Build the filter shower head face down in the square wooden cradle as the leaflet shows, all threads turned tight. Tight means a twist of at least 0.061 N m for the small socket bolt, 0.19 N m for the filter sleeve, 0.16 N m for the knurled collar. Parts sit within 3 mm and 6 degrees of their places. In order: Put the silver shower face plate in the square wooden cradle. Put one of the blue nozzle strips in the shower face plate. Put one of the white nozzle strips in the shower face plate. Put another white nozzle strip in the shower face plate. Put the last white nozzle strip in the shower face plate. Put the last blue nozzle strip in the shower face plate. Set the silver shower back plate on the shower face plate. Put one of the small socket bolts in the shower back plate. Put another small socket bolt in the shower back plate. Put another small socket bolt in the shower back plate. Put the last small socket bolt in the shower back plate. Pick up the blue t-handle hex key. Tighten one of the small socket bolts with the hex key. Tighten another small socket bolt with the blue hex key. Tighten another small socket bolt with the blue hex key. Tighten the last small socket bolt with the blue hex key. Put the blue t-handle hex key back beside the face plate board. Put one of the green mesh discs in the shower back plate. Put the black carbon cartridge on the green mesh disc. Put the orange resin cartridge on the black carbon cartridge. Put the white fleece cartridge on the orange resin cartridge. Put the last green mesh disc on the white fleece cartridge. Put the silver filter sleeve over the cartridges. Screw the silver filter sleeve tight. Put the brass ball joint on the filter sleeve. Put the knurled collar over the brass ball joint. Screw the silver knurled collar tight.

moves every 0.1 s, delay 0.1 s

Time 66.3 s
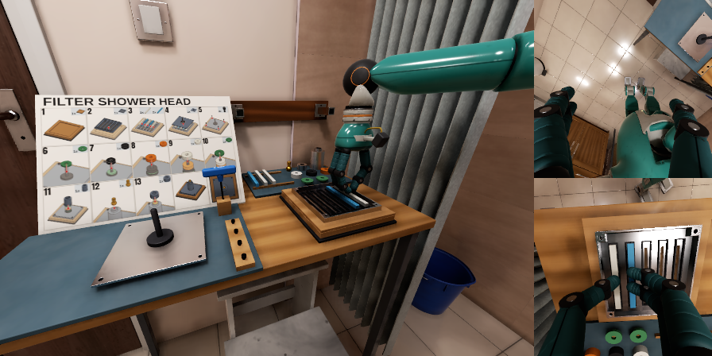C522 R549552357504600492406501467009t500486645i512513646m488513646e608488320 L426469225500600501562500578126t500575645i512426647m488426647e406434157 E448522

R455499533503500501500m500501500
R455499533503500502500
R454499533503500502500
R454499533
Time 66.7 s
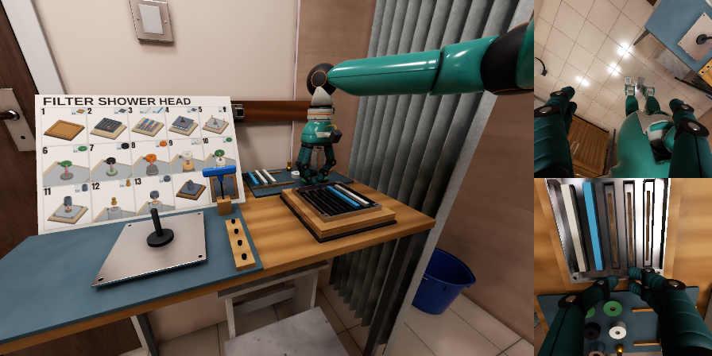C522 R531552371503600495406501467011t500485645i512514647m488514647e590491331 L426469225500600500562500578126t500575645i512426647m488426647e406434157 E448522

R455500532503499501500
R459502530503499502500
R468505523503500502500
R477508516503500501500
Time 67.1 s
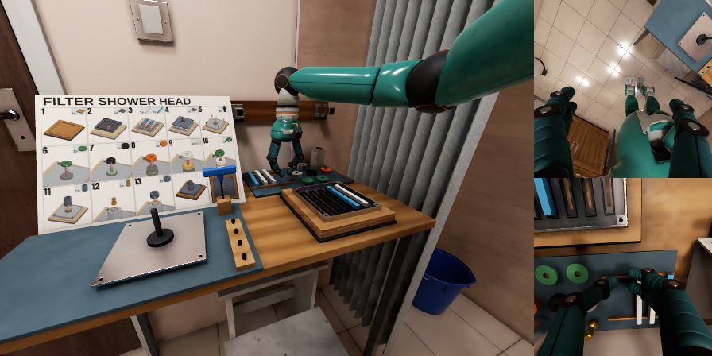C522 R512553384501600497406500467011t500485645i512514647m488514647e568498338 L426469225500600500562500578126t500575645i512426647m488426647e406434157 E448522

R489506509
hold
R500500500
hold
